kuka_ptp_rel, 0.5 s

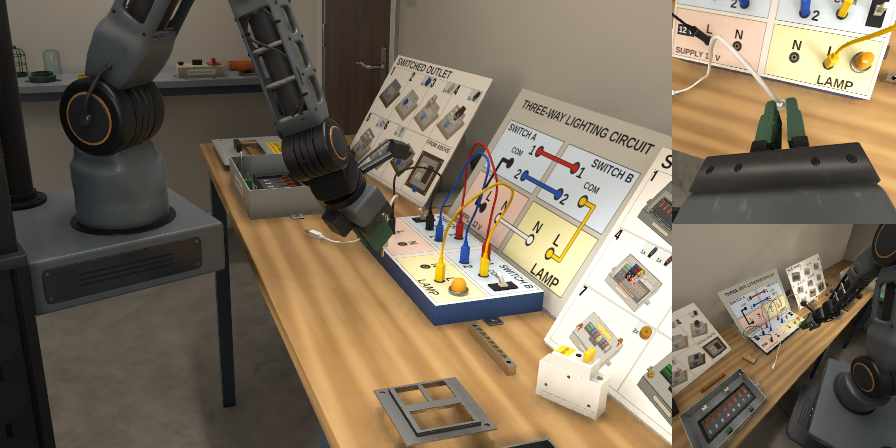R joints 55 24 134 89 32 -141, 359 -255 103, 61 5 -79, 6 -100 -1, 11. Torso joints 564. Base. Camera -266 -1045 492, 54 77 -35, 82 -57 1

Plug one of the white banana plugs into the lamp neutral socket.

PTP_REL {A1 -8.60, A2 6.47, A3 -7.71, A4 18.20, A5 -6.47, A6 -1.08}
GRIP(0.5)
